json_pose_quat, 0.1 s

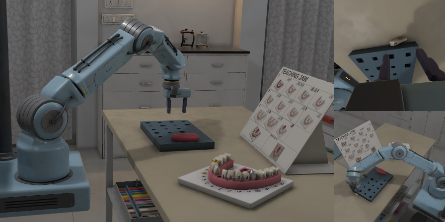R 554 403 67, -1 0 -100, 100 5 -1, 53. Base. Camera 41 -1372 494, 26 94 -23, 96 -26 3
{"arm": {"position": [0.554, 0.403, 0.067], "rotation": [0.002, -0.690, -0.724, 0.002], "gripper": 0.053}, "base": [0.000, 0.000, 0.000]}

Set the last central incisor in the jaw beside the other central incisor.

{"arm": {"position": [0.554, 0.409, 0.060], "rotation": [0.001, -0.682, -0.731, -0.002], "gripper": 0.054}}
